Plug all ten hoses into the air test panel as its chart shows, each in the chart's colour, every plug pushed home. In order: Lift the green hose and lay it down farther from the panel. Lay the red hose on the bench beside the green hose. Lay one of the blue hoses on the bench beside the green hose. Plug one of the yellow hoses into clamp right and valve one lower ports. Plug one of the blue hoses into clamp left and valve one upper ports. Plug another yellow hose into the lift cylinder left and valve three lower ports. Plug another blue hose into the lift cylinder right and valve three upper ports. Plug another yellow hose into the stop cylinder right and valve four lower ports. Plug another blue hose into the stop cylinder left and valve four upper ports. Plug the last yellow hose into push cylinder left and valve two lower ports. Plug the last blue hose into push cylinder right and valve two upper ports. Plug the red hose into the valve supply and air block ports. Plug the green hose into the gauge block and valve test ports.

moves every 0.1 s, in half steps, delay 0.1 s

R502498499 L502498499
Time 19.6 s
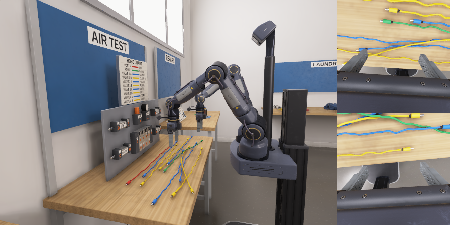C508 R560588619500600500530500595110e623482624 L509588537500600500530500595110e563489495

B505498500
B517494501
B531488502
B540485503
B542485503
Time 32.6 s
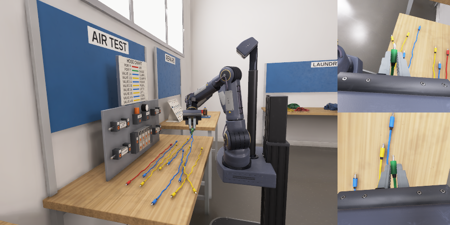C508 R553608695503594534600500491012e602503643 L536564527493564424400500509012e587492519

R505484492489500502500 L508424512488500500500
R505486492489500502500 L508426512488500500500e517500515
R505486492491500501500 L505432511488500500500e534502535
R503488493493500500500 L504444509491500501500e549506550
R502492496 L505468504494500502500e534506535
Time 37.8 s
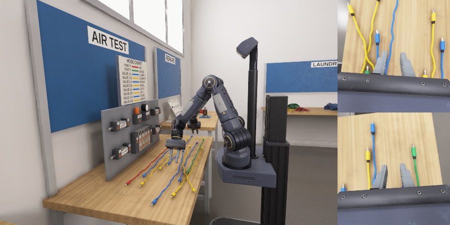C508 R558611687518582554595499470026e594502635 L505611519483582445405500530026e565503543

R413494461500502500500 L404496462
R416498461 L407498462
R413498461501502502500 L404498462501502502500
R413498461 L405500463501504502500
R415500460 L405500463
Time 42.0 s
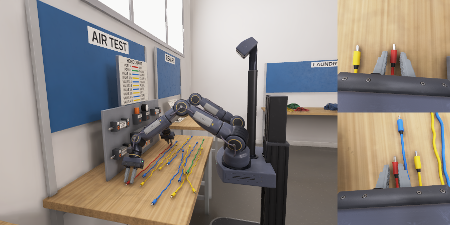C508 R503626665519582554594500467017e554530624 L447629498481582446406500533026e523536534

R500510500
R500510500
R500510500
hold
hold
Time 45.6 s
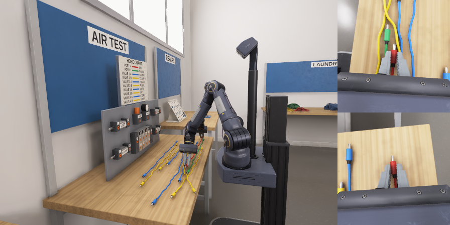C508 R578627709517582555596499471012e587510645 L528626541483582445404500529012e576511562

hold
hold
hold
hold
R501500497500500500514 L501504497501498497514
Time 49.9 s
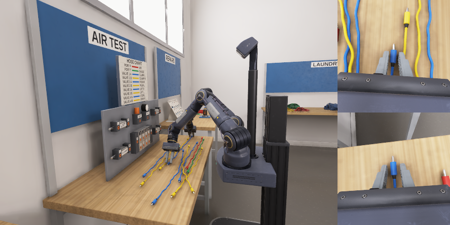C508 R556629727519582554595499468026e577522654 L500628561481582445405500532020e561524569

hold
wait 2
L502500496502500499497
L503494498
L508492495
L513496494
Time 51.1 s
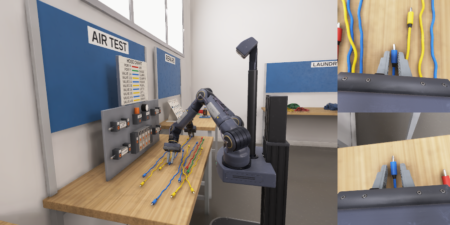C508 R556629727519582554595499468026e577522653 L502629560481582446405500532017e561523568

L502500499
hold
hold
R501498497500500500474 L501498497500500500483
hold
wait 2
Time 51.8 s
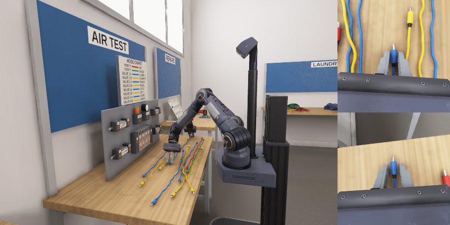C508 R556629727519582554595499468016e577522653 L502629560481582446405500532017e561524569

hold
hold
R501492497 L503494498
R501468494 L503470498
R506444487e534466490 L508446490
R522446460 L524448463
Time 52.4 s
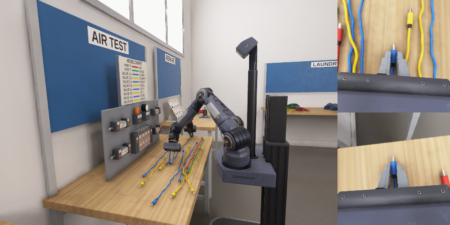C508 R556626727519582554595499468012e579520653 L502626560481582446405500532012e562522568

R536462434 L542464435
R544480420500498500500 L551482420
R548492415500498500500 L554492413500498500500
R549498417 L555498412
R551498413500500500500 L556498409497496499500e519470464
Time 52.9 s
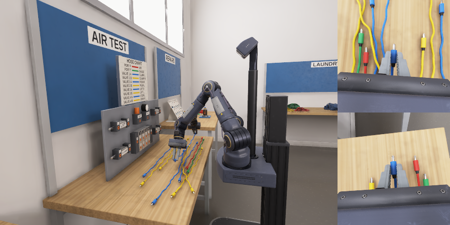C508 R565618710518582555595500470012e588508643 L512618544481582446405499532012e571510558

R549496414500498500500 L555496412e518472465
R548498412 L554498410500498500500e522474467
R548498412 L556498409500498500500
R547502418 L554502413
R539524435499498498500 L544524431500498500500
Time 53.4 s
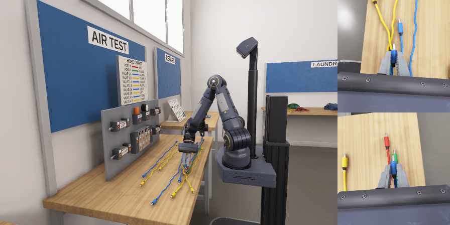C508 R578617686517582555596500471012e598500634 L527618519483582445405500530012e577502548

R528546456 L531546452
R514552477500500500500 L513550472
R505540492 L503540491
R503524498 L503524498
hold
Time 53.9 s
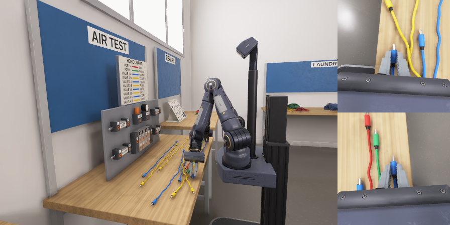C508 R583628676517582555596500472012e587503632 L533628508483582445404500529012e572509557

hold
hold
R500498500500500500514 L500500500500500500514
hold
hold
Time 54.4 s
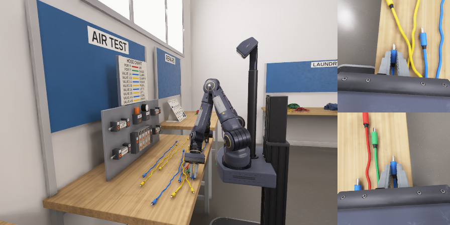C508 R584629676517582555596500472012e586504632 L534629508483582445404500529012e571510558

hold
hold
hold
hold
hold
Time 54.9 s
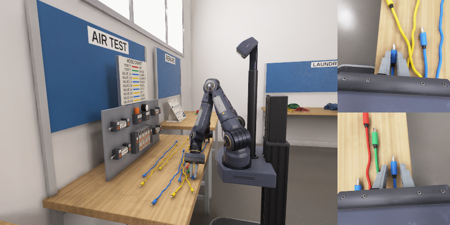C508 R584628676517582555596500471026e586504632 L533629508483582445404500529012e571510558

hold
hold
R501494497 L501494497
R498470501 L497470499
R493444504 L493444504
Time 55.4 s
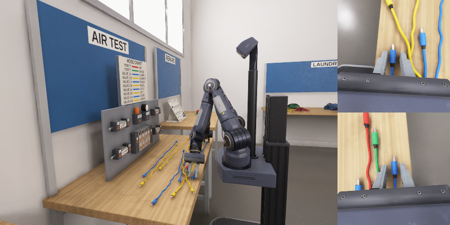C508 R583626676517582555596500472026e590502632 L533626508483582445404500529026e573507555

R479434516 L474436519
R460438530 L451438534500502500500e513466439
R444448543 L433448543e494484461
R440460548502502499500 L424460549e481500489
R437474550 L420476554500502500500e469514511
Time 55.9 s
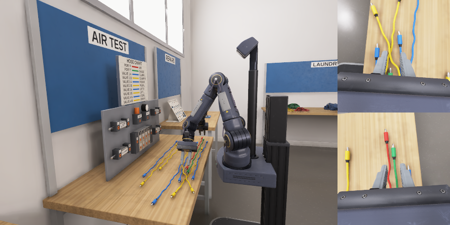C508 R574612684517582555596500471026e602498632 L522612516483582445405500530026e576500543

R434484552500502500500 L421486555500504500500e460522523
R432492553500502500500 L420494556e455528529
R435498551 L420498554498502501500e453532530
R434500549 L420500554e453536530
R438504547501502502500 L425506550501502502500
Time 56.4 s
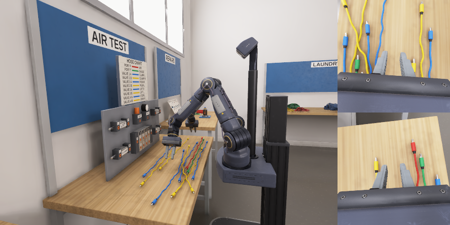C508 R555610699518582554595499469026e590503636 L499610532482581445405500532026e565506549

R449526540 L439530542
R463550528 L457552530500502500500
R481558515 L476560515
R497552502 L493552504501502502500
R503530498 L502532499
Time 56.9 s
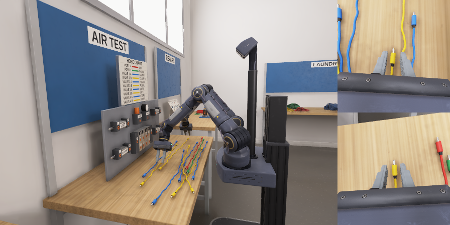C508 R545622707519582554595499468026e575516641 L487622541481581445406500533026e553520559

hold
hold
hold
R501512497500502500500 L501510497502500499500
R501524497 L500522496
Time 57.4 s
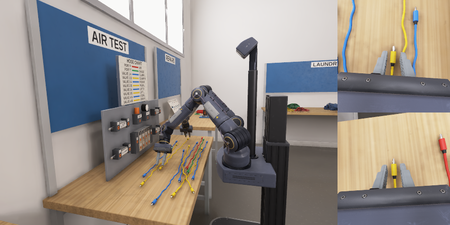C508 R545624707519582554595500468026e573517641 L487624541481582446406500533026e552521559

R501526497500502500500e487518509 L500526496502500499500
R501518497 L502520499
R502508499 L503510498
hold
hold
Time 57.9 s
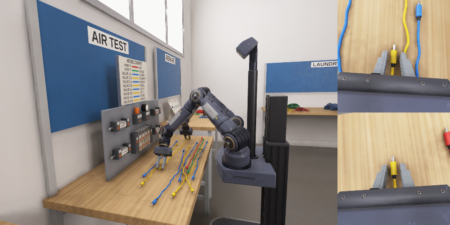C508 R545629707519582554594500467026e571520642 L487629541481582446406500533026e551523560

hold
R502498499500500500474 L502498499500500500474
hold
hold
hold
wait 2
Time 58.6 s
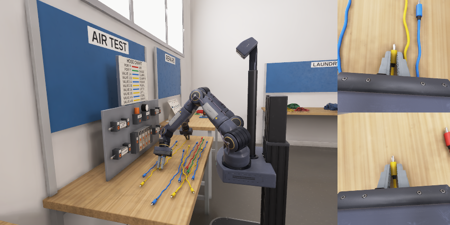C508 R545629707519582554594499467012e571520642 L487629541481582446406500533012e550523560

R501492497 L501494497
R501464494 L502466499
R498434489501498502500 L503436501500502500500
R494416475500494500500 L502414499500508500500
R488410460500488500500 L500404496500512500500
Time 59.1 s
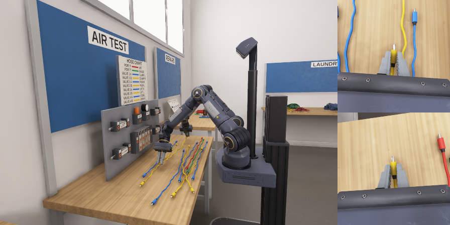C508 R544619706518582555595500468012e575515641 L487619541480582446406500535012e553519558

R481406448500482500500 L500398496500516500500
R479408442500480500500 L498400494500518500500
R478412436500478500500 L496404493500520500500
R476418430500476500500 L497410495500522500500
R471426421500474500500 L498418494500526500500
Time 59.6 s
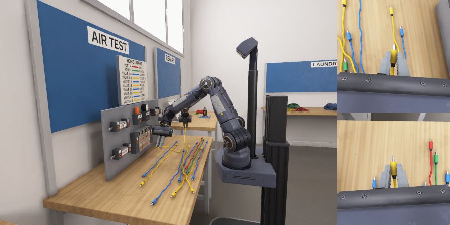C508 R539595691508582557599500486012e592502633 L486593540472582451413500550012e564505545

R470436417499472498500 L497430492498528501500
R468446409500468500500 L496442493498530501500
R464456404500466500500 L497452495500532500500
R464470400500466500500 L497466492500532500500
R463478398500464500500 L496478493500532500500
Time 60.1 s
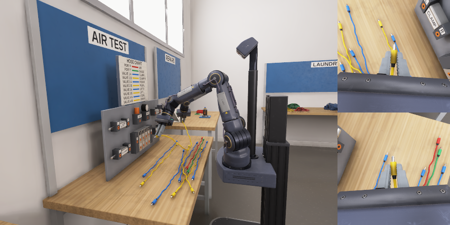C508 R528580664489582556598500519012e604496628 L485576539458582462433500574012e573496527

R462486393500464500500 L497484495500534500500
R462488393500464500500 L498488497500534500500
R461490392500462500500 L500490496500534500500
R464490395500464500500 L498490494502534499500
R464490395497464499500 L498490494503534501500
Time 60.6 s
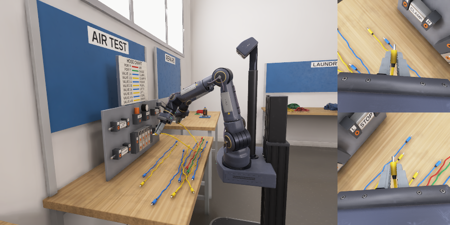C508 R518577638472582551587499549012e604495624 L484573538448582475457500590012e576494517

R464490395497464499500 L500490496501534502500
R464490395498464501500 L501490497500534500500
R463490391500462500500 L500490496500534500500
R464490392500462500500 L500490496500534500500
R465490394498464501500 L500490496500534500500
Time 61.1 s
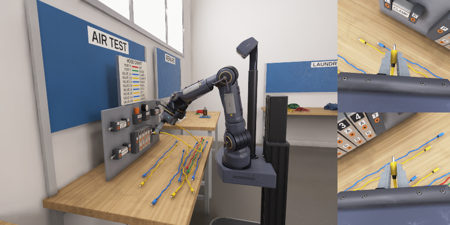C508 R506574606456582537563499578012e597496617 L483571536443582496492500600012e578494500

R462492393498464501500 L498492497500534500500
R459500396500464500500 L496498500502534499500
R450516404500466500500 L485512503502532499500
R444536420498470501500e438526473 L471528507500528500500
R436558448498476501500 L457546511498522501500
